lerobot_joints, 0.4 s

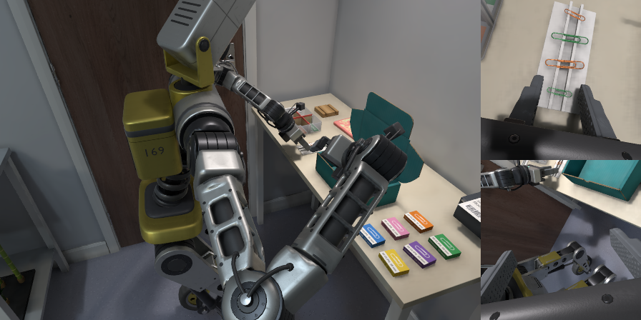R joints -11 76 32 126 -51 78 -4, 317 -234 286, 14 78 -61, 68 -52 -51, 110. L joints 55 59 -85 122 -157 68 80, 454 228 29, 61 4 -79, 7 -100 0, 41. Torso joints 381. Base. Camera -12 -759 720, 17 80 -58, 97 -24 -4
{"right_j1.pos": -10.7, "right_j2.pos": 76.0, "right_j3.pos": 32.2, "right_j4.pos": 126.2, "right_j5.pos": -51.4, "right_j6.pos": 77.7, "right_j7.pos": -4.2, "right_grip.pos": 100, "left_j1.pos": 55.3, "left_j2.pos": 58.8, "left_j3.pos": -84.8, "left_j4.pos": 121.8, "left_j5.pos": -156.6, "left_j6.pos": 68.3, "left_j7.pos": 80.3, "left_grip.pos": 37, "t1.pos": 380.8, "forward.pos": 0.0, "left.pos": 0.0, "turn_left.pos": 0.0}

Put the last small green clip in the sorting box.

{"right_j1.pos": -10.7, "right_j2.pos": 76.0, "right_j3.pos": 32.2, "right_j4.pos": 126.2, "right_j5.pos": -51.4, "right_j6.pos": 77.7, "right_j7.pos": -4.2, "right_grip.pos": 100, "left_j1.pos": 54.6, "left_j2.pos": 58.1, "left_j3.pos": -85.0, "left_j4.pos": 120.6, "left_j5.pos": -157.4, "left_j6.pos": 67.5, "left_j7.pos": 80.4, "left_grip.pos": 37, "t1.pos": 380.8, "forward.pos": -0.1, "left.pos": 0.0, "turn_left.pos": 0.0}
